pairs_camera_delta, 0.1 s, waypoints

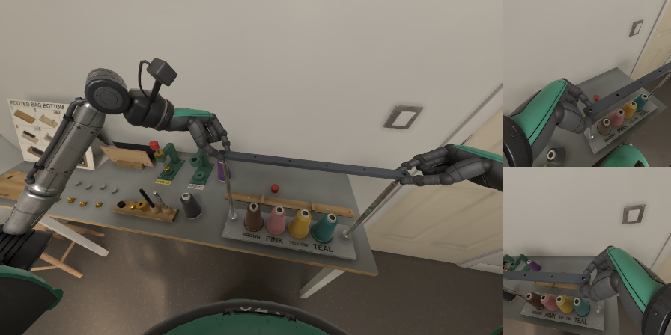R 325 14 355, -70 33 63, 31 -66 69, 8, tips 16 29 124, 15 60 126, 6 45 63, -10 43 56, -22 41 51. L -71 -37 400, 49 76 44, -37 63 -68, 8, tips 17 -31 124, 18 -63 126, 7 -45 62, -10 -43 56, -22 -41 51. Base. Head 4 44. Camera 596, 0 -71 -71

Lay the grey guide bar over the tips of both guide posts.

R: position x=+0 y=+4 z=+5 rotation rx=+0.2 ry=+0.1 rz=+0.1 grip=-8 thumb thumb_x=+4 thumb_y=+28 thumb_z=-11 index index_x=+5 index_y=-27 index_z=-13 middle middle_x=+0 middle_y=+0 middle_z=+0 ring ring_x=+0 ring_y=-1 ring_z=+0 little little_x=+1 little_y=-1 little_z=+1 | L: position x=-1 y=+4 z=+4 rotation rx=+0.5 ry=+0.4 rz=+0.3 grip=-8 thumb thumb_x=-1 thumb_y=-26 thumb_z=-10 index index_x=+2 index_y=+28 index_z=-12 middle middle_x=+0 middle_y=+0 middle_z=+0 ring ring_x=+0 ring_y=+0 ring_z=+0 little little_x=+1 little_y=+1 little_z=+0 | base forward=+0 left=+0 turn_left=+0.0 | head pan=+0.0 tilt=-0.4
